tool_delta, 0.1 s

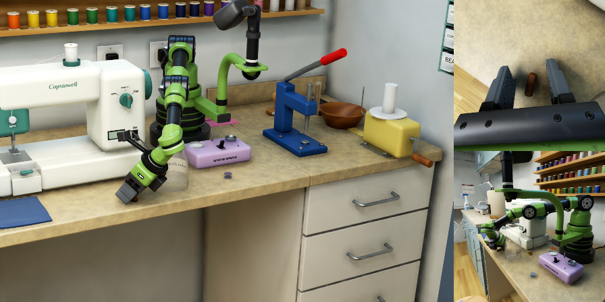R -206 759 1659, -58 79 19, 31 0 95, 45. Camera 781, 1 36 93, 100 -4 0

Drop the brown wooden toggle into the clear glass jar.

R500500500500500500460
